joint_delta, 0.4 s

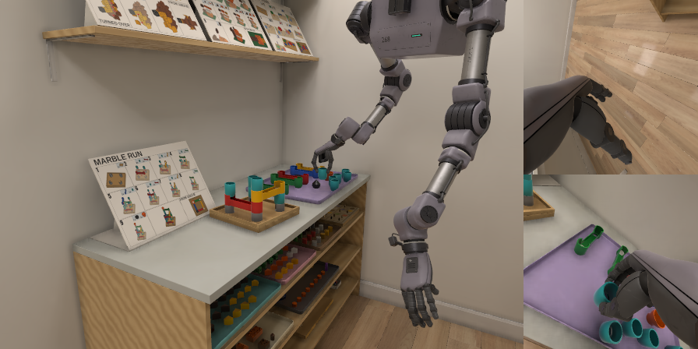R joints -55 6 103 -48 -42 102, 81 -374 848, 0 1 -100, 47 -88 -1, 32, tips 14 21 124, 22 68 126, 5 69 125, -11 40 60, -27 38 55. L joints 9 9 38 147 37 -152, 322 352 661, -40 37 -84, -91 -28 31, 96, tips 15 12 123, 26 -105 124, 5 -106 125, -16 -106 122, -40 -102 103. Torso joints 636. Base. Camera 1120 863 1224, -49 -84 -24, -86 51 0

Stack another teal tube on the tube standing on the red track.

R597465587591376316485t503522495i499487497m500492497r500501497l500501497 L500500501500500500500 B500500500
